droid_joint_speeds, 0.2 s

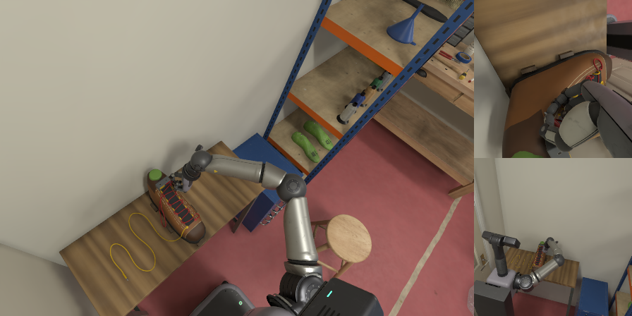R joints 111 42 62 80 122 58 8, 615 -125 166, 72 47 -52, -60 2 -80, 0, tips 14 31 90, 16 44 92, 5 37 55, -8 35 49. Torso joints 783. Base. Camera 251 88 1043, 27 -46 -84, -68 -71 17

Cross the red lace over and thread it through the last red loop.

[0.03, -0.05, -0.10, -0.11, -0.14, 0.05, 0.09, 1.00, 0.000, 0.000, 0.000, 0.000, 0.000, 0.000, 0.000, 0.000, 0.000, 0.000, 0.000, 0.000, 0.000, 0.000, 0.000, 0.00]
